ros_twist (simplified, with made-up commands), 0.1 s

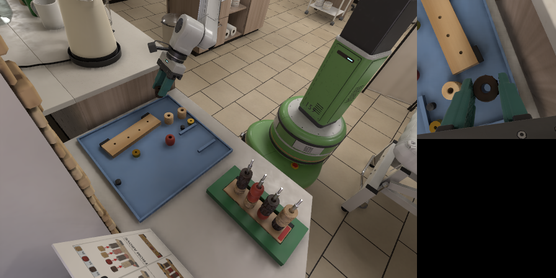R 793 -144 824, 50 6 -87, 12 -99 0, 33. Base. Camera 1004 497 1366, -38 -52 -77, -88 47 11

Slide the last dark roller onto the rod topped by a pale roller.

twist: {linear: {x: -0.051, y: 0.200, z: 0.097}, angular: {x: 0.00, y: -0.01, z: 0.14}}
gripper: {position: 0.023}
cmd_vel: {linear: {x: 0.000, y: 0.000}, angular: {z: 0.00}}
